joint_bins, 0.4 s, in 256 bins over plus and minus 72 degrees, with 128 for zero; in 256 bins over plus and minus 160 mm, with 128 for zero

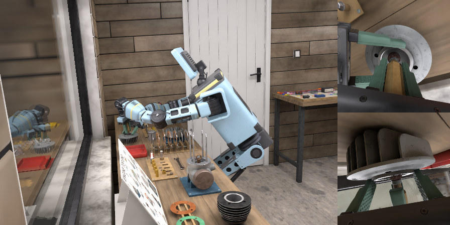R joints 104 8 -69 65 86 -41 -28, 672 117 61, 29 80 -53, -94 35 0, 68. L joints 110 9 -43 50 61 -107 10, 672 124 81, -6 -22 -97, 35 91 -23, 25. Torso joints 262. Base. Camera 51 2115 672, 16 -96 -23, -99 -15 -6

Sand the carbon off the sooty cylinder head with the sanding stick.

128 128 128 128 128 128 128 136 129 129 128 125 128 129 124 1 128 128 128 128
